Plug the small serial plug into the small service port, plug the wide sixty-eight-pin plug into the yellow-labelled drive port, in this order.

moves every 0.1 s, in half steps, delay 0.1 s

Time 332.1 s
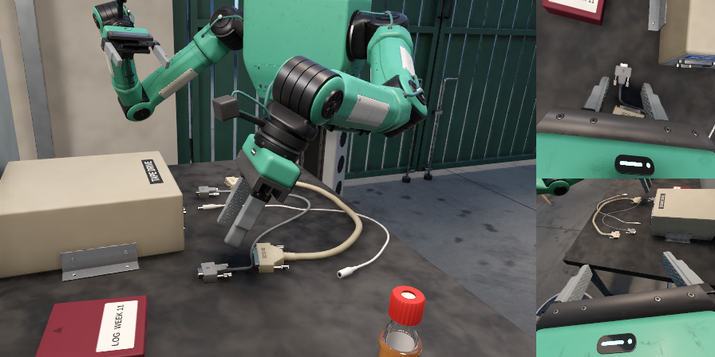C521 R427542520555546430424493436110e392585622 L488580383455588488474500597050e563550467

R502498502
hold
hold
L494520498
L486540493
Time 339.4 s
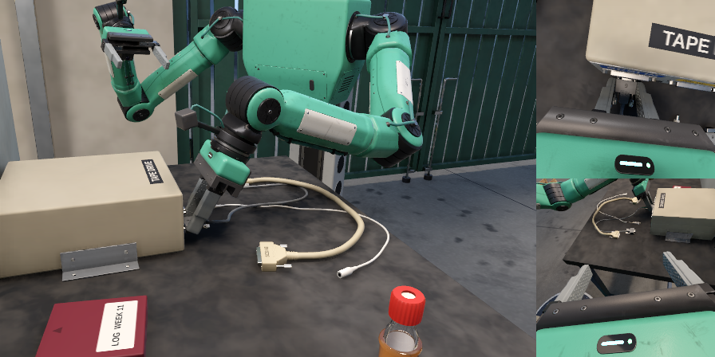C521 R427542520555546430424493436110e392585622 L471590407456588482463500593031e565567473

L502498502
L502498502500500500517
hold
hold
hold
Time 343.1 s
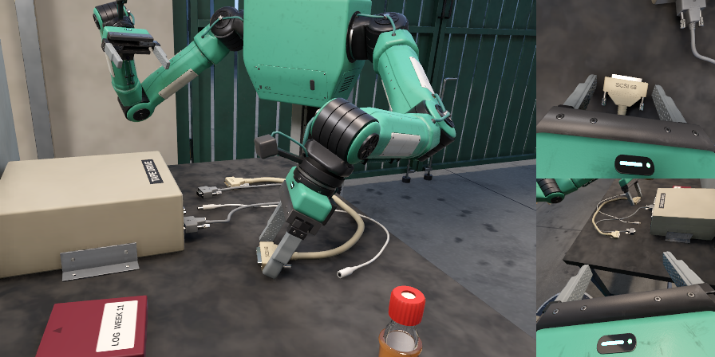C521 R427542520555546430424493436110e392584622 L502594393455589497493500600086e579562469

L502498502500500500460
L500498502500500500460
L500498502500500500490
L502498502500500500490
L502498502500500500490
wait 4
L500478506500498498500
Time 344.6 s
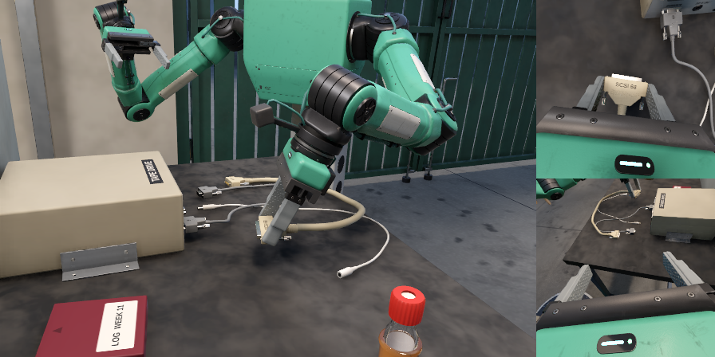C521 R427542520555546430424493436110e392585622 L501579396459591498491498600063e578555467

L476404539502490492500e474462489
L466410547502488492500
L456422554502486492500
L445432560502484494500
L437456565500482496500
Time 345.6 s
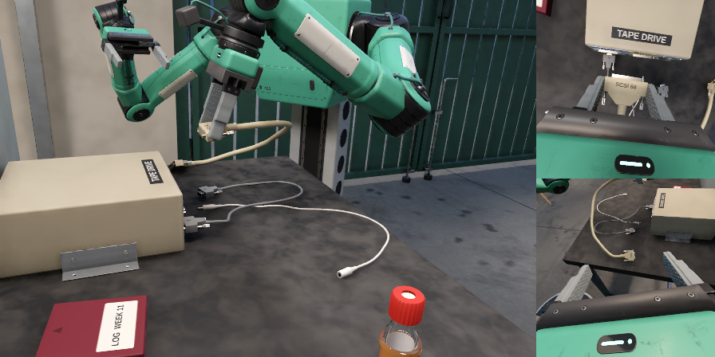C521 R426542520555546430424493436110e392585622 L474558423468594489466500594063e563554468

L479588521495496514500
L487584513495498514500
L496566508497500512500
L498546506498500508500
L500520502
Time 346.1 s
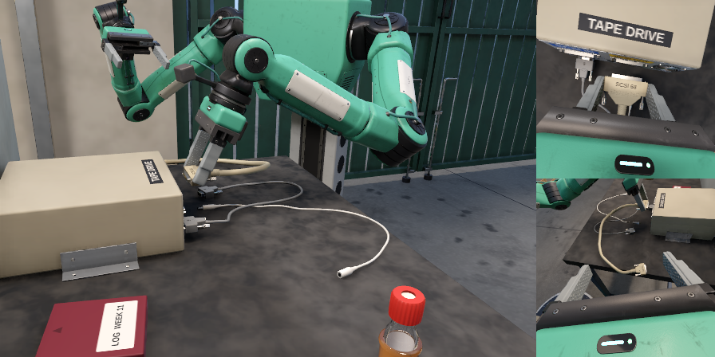C521 R427542520555546430424493436110e392585622 L470578427460590484464500593063e568567473

L502506502
hold
hold
L492498498500502502500
L484498495
L482498495500502502500
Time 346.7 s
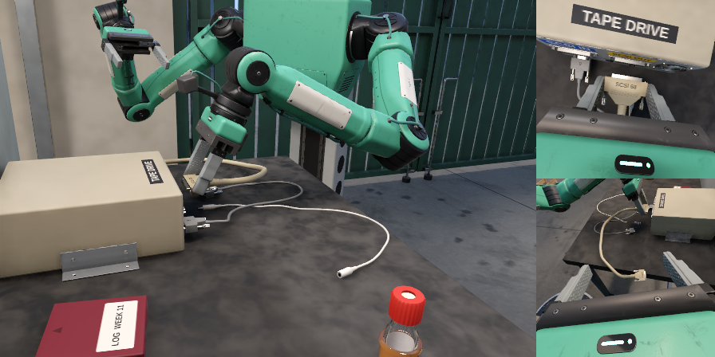C521 R427542520555546430424493436110e392585622 L469581427458589484464500593063e568569473

L484498495
L488498495
L488496495
L486496495
L482496493
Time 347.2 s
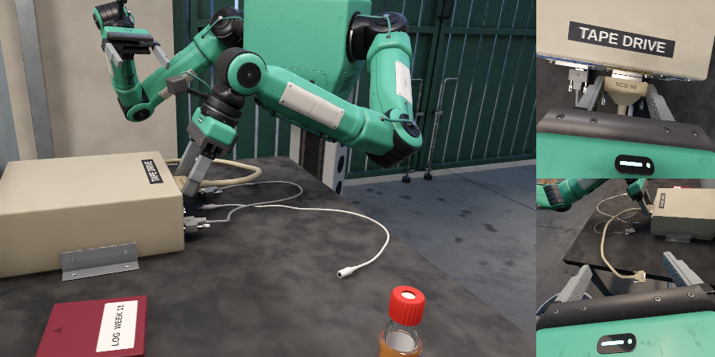C521 R427542520555546430424493436110e392585622 L465581426458589485465499594063e564567473

L480498493
L478498491
L476498491
L478498493
hold
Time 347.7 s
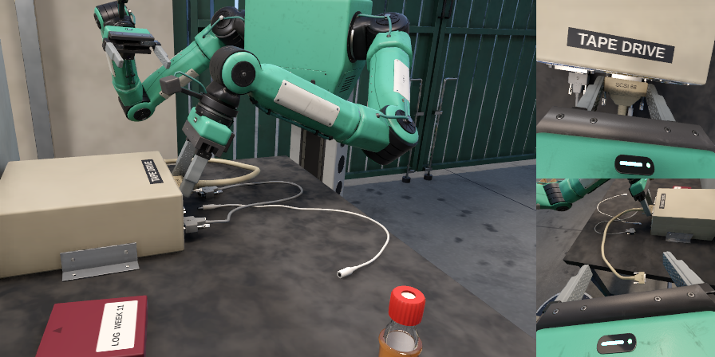C521 R427542520555546430424493436110e392585622 L464581425459590485465499594063e562566473

hold
R498500500 L488498497
R500500500 L498498500
L502498500
R502498502 L504496502
L504496504
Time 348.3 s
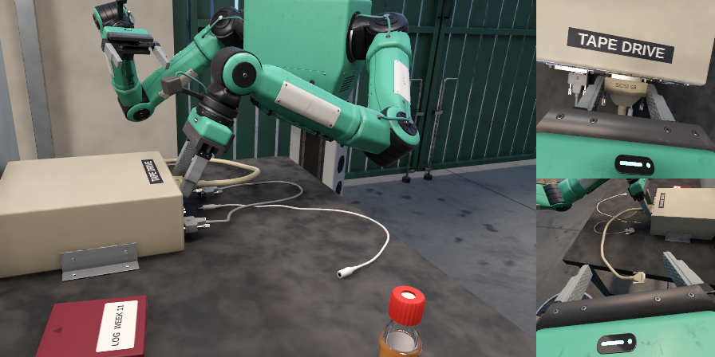C521 R426542520555546430423494436110e392585622 L464581425458589485465499594063e563567473

L504496502
L506496502
hold
L502496502
hold
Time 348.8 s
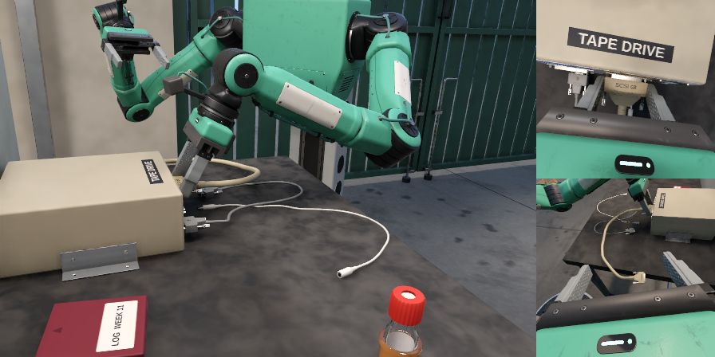C521 R427542520555546430424493436110e392585622 L464581425456589484465500594063e564567473

hold
R500498502 L502496502
hold
hold
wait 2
L504498502500500500517
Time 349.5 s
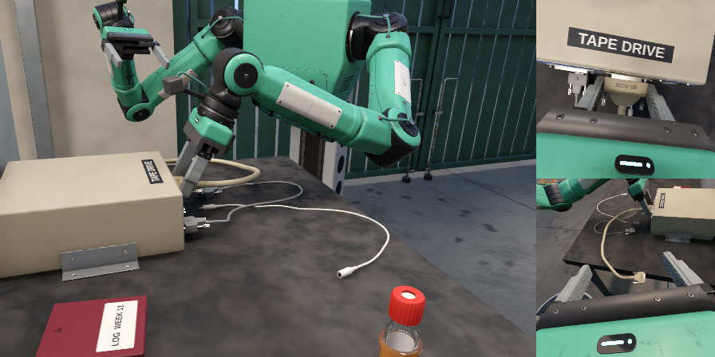C521 R426542520555546430424493436110e392584622 L464581425457589484465500594063e564567473

hold
L502498500
hold
hold
hold
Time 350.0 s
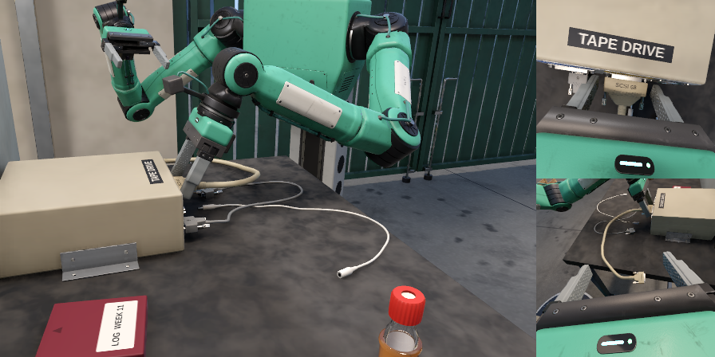C521 R426542520555546430424493436110e392584622 L464581425457589484465500594080e564567473

L504496502
L512482505
L524466509500500500503
L535446514
L543436516500500500504
L549434518
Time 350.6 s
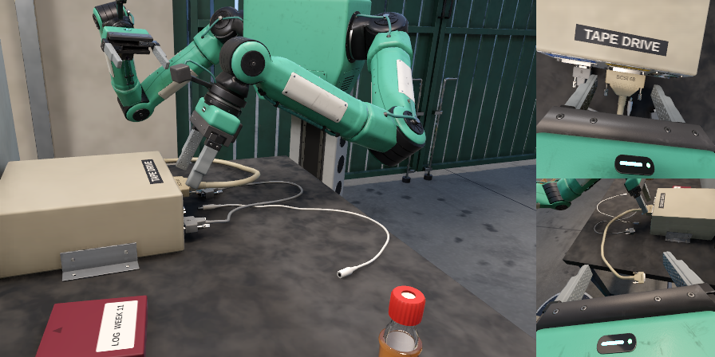C521 R426542520555546430424493436110e392584622 L467575427457589484465500594083e567565472

L549442518500500500503
L541454516
L530468511
L516484507500500500500
hold
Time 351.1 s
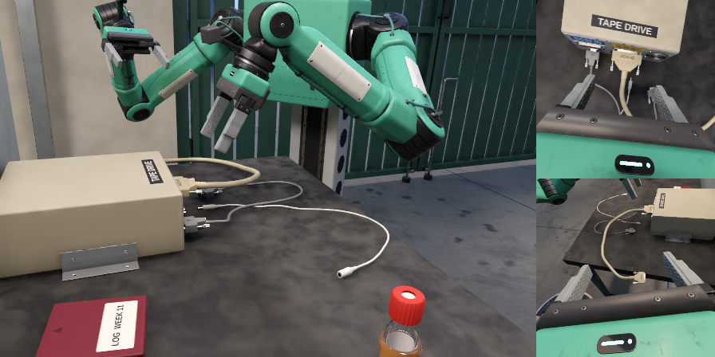C521 R427542520555546430424493436110e392584622 L478561431457589484465500594090e574562470

L502498502
hold
hold
hold
L502498500
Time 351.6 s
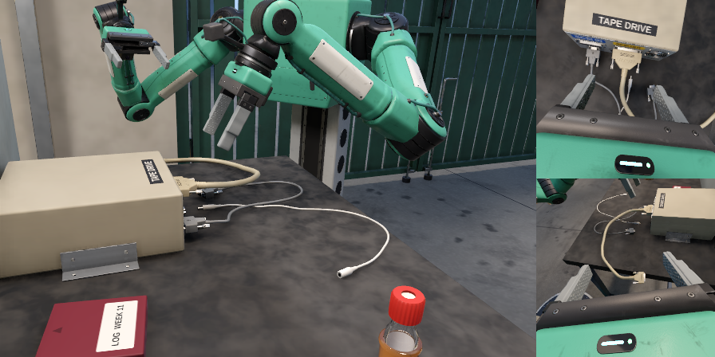C521 R426542520555546430424493436110e392584622 L478561431457589484464500593090e575561470

hold
hold
hold
hold
hold
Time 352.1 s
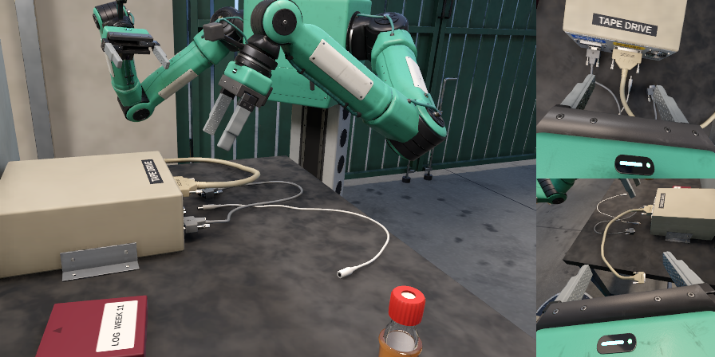C521 R426542520555546430424493436110e392584622 L478561431457589484465500593090e575561470

done
